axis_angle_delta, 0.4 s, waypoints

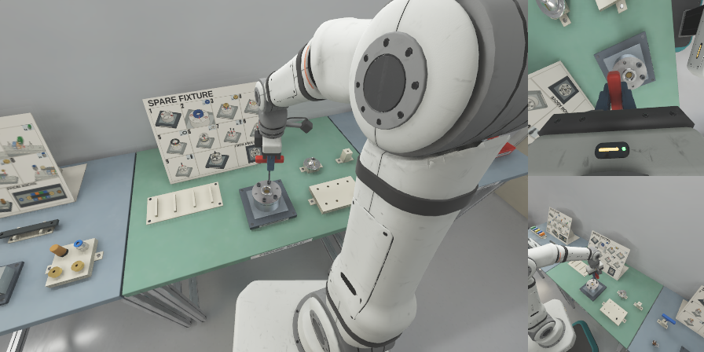R 456 129 1015, 0 0 -100, -100 1 0, 17. Camera 1 150 1489, 65 0 -76, 0 -100 0

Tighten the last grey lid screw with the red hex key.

position: 0.3 -0.6 2.4; rotation: 0.02 -0.03 1.00 0.3; gripper: 0.0
